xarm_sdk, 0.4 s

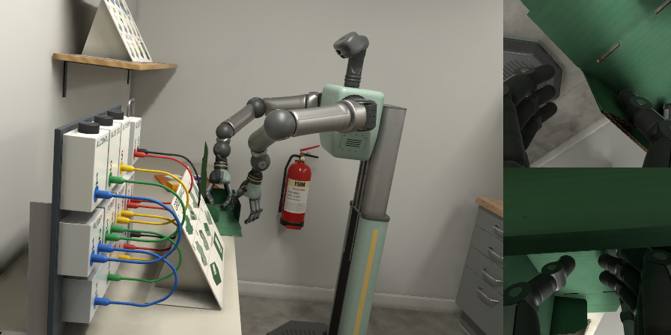R 527 -27 879, -4 37 -93, -99 -10 0, 24, tips 0 -22 145, 23 19 146, 0 19 146, -23 20 147. L 429 92 884, 17 -13 -98, 76 -61 21, 66, tips 0 43 145, 23 -41 147, 0 -41 146, -23 -41 147. Base. Camera 579 1816 1451, -9 -97 -21, -99 6 13
right.set_servo_cartesian([527.0, -26.9, 879.3, 180.0, 21.9, -84.2])
right.set_gripper_position(159)
right.move_thumb(0.0, -21.9, 144.9)
right.move_index(23.0, 19.2, 146.3)
right.move_middle(0.0, 19.4, 146.3)
right.move_ring(-23.0, 19.9, 146.6)
left.set_servo_cartesian([429.4, 92.4, 884.1, 167.6, 0.0, 51.4])
left.set_gripper_position(447)
left.move_thumb(0.0, 43.1, 145.0)
left.move_index(23.0, -40.9, 146.8)
left.move_middle(0.0, -41.0, 146.3)
left.move_ring(-23.0, -40.6, 146.7)
base.move(0.0, 0.0, 0.0)

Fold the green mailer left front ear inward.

right.set_servo_cartesian([526.0, -28.2, 871.7, 180.5, 22.2, -83.8])
right.set_gripper_position(163)
right.move_thumb(0.0, -22.7, 145.0)
right.move_index(23.0, 25.2, 149.3)
right.move_middle(0.0, 20.1, 146.1)
right.move_ring(-23.0, 20.1, 146.3)
left.set_servo_cartesian([439.5, 109.4, 885.7, 167.6, 0.0, 51.4])
left.set_gripper_position(540)
left.move_thumb(0.0, 52.3, 145.0)
left.move_index(23.0, -48.1, 146.8)
left.move_middle(0.0, -48.1, 146.8)
left.move_ring(-23.0, -48.2, 146.7)
base.move(0.0, 0.1, 0.0)
